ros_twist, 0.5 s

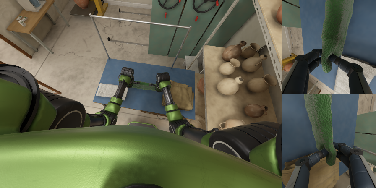R 513 -80 939, 50 0 -87, 87 0 50, 3, tips 0 -7 142, 12 13 146, -12 12 145. L 513 164 939, 49 0 -87, -87 0 -49, 3, tips 0 7 141, 12 -13 146, -12 -13 145. Base. Camera 88 9 1800, 35 6 -94, 16 -99 0

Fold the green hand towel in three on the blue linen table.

right_twist: {linear: {x: -0.020, y: -0.001, z: -0.046}, angular: {x: 0.00, y: -0.15, z: 0.00}}
right_gripper: {position: 0.000}
right_thumb: {thumb_x: 0.000, thumb_y: 0.000, thumb_z: 0.000}
right_index: {index_x: 0.000, index_y: 0.000, index_z: 0.000}
right_middle: {middle_x: 0.000, middle_y: 0.000, middle_z: 0.000}
left_twist: {linear: {x: -0.021, y: -0.002, z: -0.046}, angular: {x: 0.01, y: -0.15, z: 0.00}}
left_gripper: {position: 0.000}
left_thumb: {thumb_x: 0.000, thumb_y: 0.000, thumb_z: 0.000}
left_index: {index_x: 0.000, index_y: 0.000, index_z: 0.000}
left_middle: {middle_x: 0.000, middle_y: 0.000, middle_z: 0.000}
cmd_vel: {linear: {x: 0.000, y: 0.000}, angular: {z: 0.000}}
